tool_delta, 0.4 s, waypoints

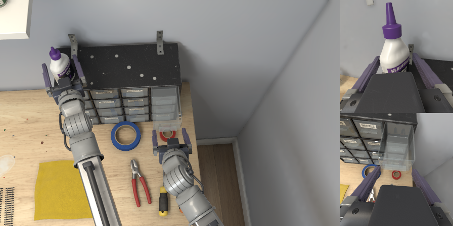R 44 1014 364, -7 65 76, 100 0 9, 80. L -285 913 541, -35 22 91, 93 0 36, 80. Camera 2162, 4 92 39, 100 -4 0

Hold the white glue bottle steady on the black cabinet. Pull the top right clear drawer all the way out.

R483499480500500500500 L491500459
